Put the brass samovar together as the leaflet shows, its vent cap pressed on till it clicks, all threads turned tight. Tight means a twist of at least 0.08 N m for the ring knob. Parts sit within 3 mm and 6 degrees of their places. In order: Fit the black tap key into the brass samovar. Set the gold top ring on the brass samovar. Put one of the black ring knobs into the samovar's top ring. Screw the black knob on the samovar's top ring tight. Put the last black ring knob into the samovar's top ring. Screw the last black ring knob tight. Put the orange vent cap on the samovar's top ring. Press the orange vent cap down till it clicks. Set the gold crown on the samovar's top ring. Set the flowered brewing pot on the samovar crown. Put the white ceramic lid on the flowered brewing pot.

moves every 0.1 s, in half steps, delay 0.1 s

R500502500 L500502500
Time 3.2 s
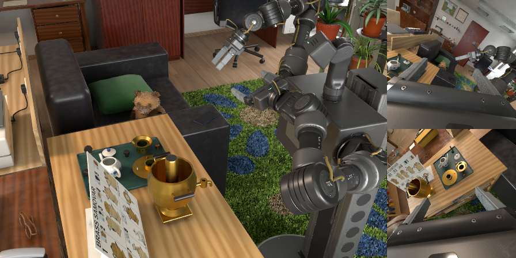C535 R525676616437573475489524596110e623629669 L547651535449507585581472551110e569657415

B500500498
B500500491
B500500482
B500500473
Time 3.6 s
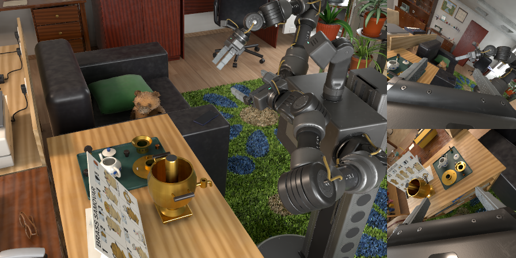C535 R526676617436573476491524597110e625629669 L547651536450507586582472550110e568657416

B500500465
R501502502e508494491 B500500457
R501502502e510494490 L501502502 B500500449
B500500442
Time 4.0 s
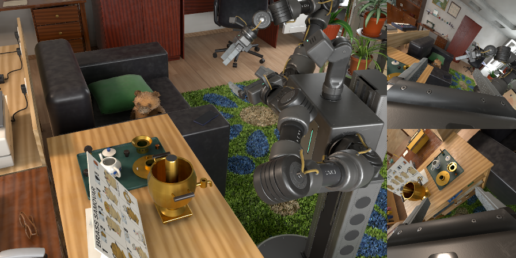C535 R535676629434573483502524597110e637629669 L546651546460507591587472540110e555657423

R501502502 B500500437
L500502503 B500500432
B500500427
R503502500 B500500424
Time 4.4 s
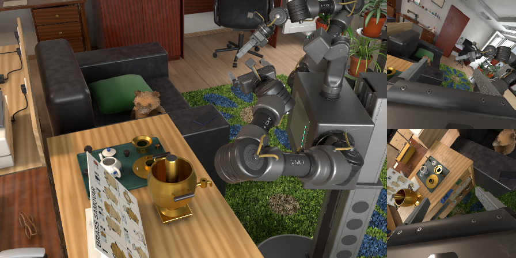C535 R554676646432573496521524595110e661629664 L548651563479507598594472522110e533657440

B500500420
B500500419
B500500417
B500500418
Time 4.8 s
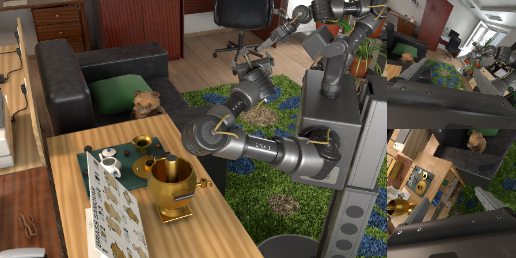C535 R581676662433573513543524587110e689629654 L555651582503507600596472499110e511657466

B500500421
B500500423
B500500423
B500500429
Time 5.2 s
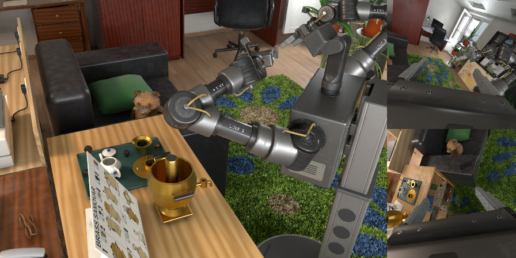C535 R611676670438573528563524574110e714629636 L566651599527507596593472476110e496657497

B500500433
B500500439
B500500446
R497502500 B500500453
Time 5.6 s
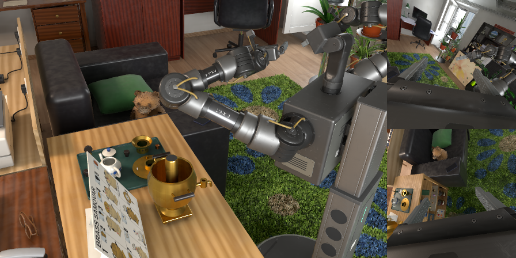C535 R638676672445573541577524559110e734629614 L579651612547507588586472457110e488657531

B500500460
B500500468
L499504498 B500500477
B500500486
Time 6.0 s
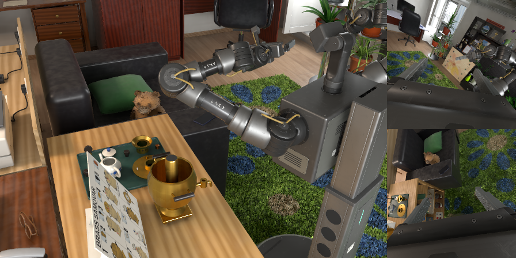C535 R650676671450573546582524551110e739629605 L586651617555507583581472449110e488657544

R497502500e502502506 L496502498 B501500495
B509500499
B524500501
B540500501
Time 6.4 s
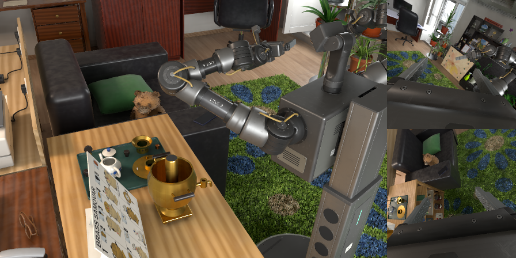C535 R651675671450573547583524550110e740629604 L586650618556507582580473447110e487657548

B548500501
B548500500
B542500500
B528500500
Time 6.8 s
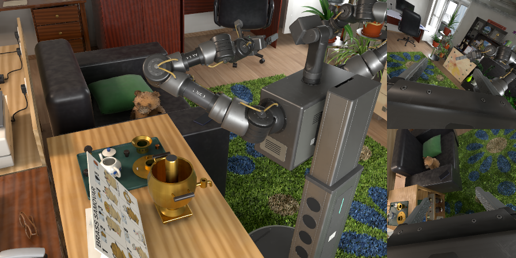C535 R634676690451574547583524550110e724629622 L569651637556507582580472448110e471658566

B511500501
B501500505
B499500511
B499500519
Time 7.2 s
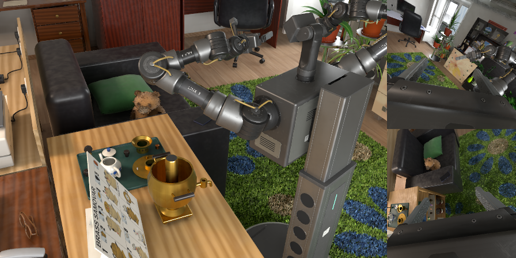C535 R632676691450573546583524551110e722629625 L568651637556507583581472448110e469658567

B500500526
B500500534
R497502500 B500500540
B500500546
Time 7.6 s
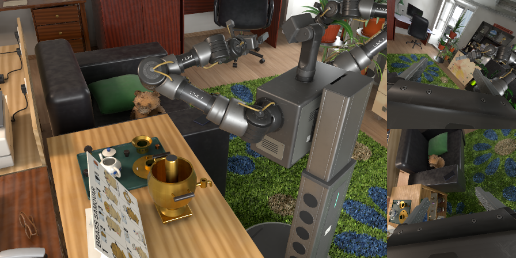C535 R621676693446573542578524558110e718629633 L562651633548507587585472455110e470657556

B500500552
B500500558
R497504500 L497504500 B500500564
B500500569
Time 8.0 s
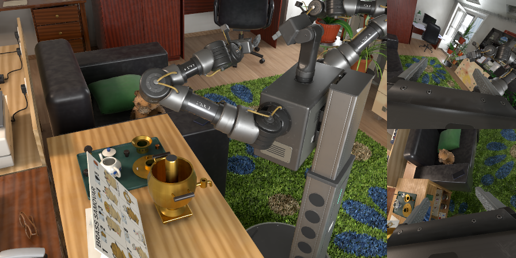C535 R597676692439573531566524571110e701629653 L550651622531507595592472472110e475658527

R499502498 B500500572
B500500575
B500500578
B500500581
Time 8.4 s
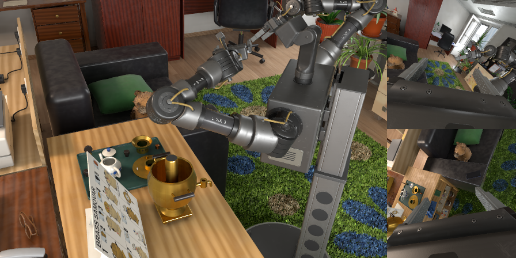C535 R572676686434573518550524583110e686629666 L540651609512507599596472491110e483658504

B500500582
B500500585
B500500584
B500500585
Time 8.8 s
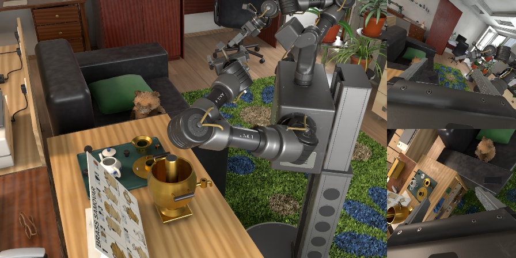C535 R543676672432573502528524593110e658629681 L532651589487507599595472515110e502658474

B500500583
B500500582
B500500578
B500500576
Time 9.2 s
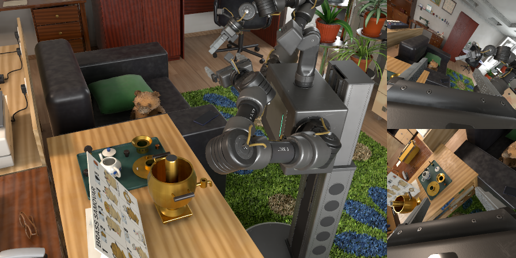C535 R519676652434573485504524597110e628629689 L528651568462507592588472538110e528658449

B500500571
B500500568
B500500562
B500500558
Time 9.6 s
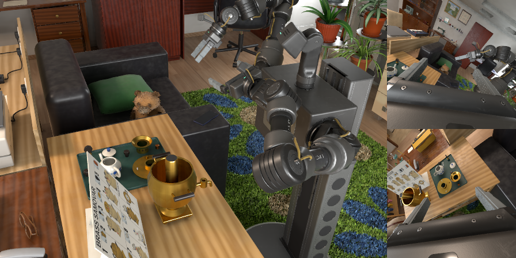C535 R503676630438573471484524596110e601629689 L530651550444507582578472556110e556658434

B500500553
B500500546
R501502502 B500500538
B500500532
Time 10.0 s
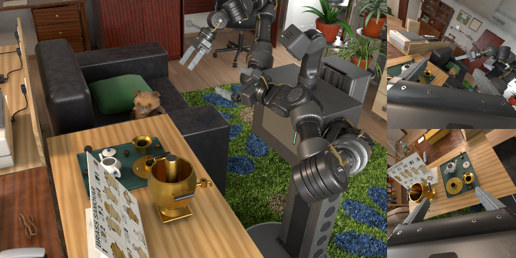C535 R494676612444573462469524592110e581629685 L533651537432507573569472567110e578658426

L500502503 B500500525
B500500518
R501502502 B500500510
hold
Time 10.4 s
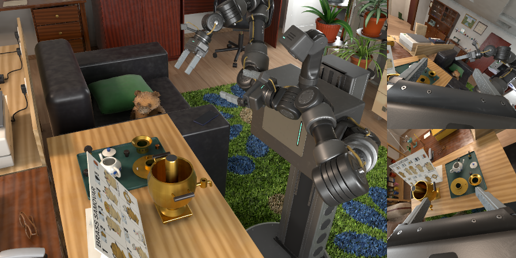C535 R492676604446573458463524590110e571629683 L535651532427507568564472572110e589658424

hold
hold
R498502501
R494498502496500501500
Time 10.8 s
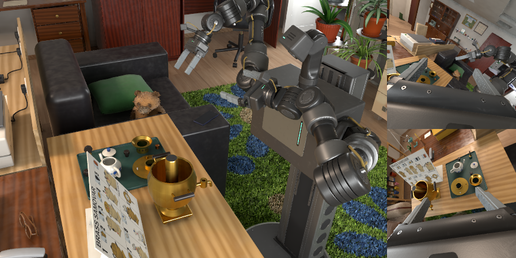C535 R492676604446573458463524590110e571629682 L535651532427507568564472572110e590658424

R486494508491502502500
R475492516485504504500
R462490523481504504500e477546537
R453490527477506502500e465560543
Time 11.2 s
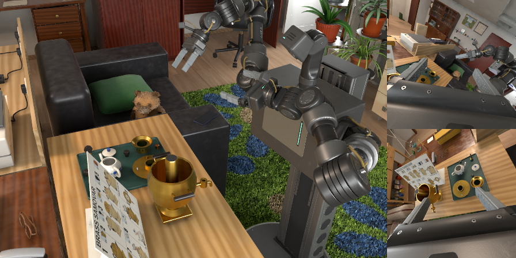C535 R488674606445569453464530588110e570633686 L535651532427507568564472572110e590658424

R443494530474506502500e454572546
R434500532471506501500e446584545
R427508529468506501500e435592540
R421518524470504500500e425596533
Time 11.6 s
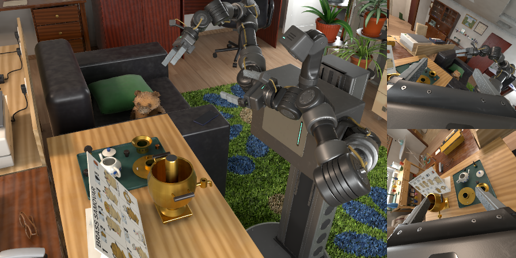C535 R476673612442558443466546582110e561648695 L535651532427507568564472572110e590658424

R414530514473504497500e409598522
R408542501476502495500e398598511
R409552481480498493500e388592493 L499502498
R410556462487494492500e376586477
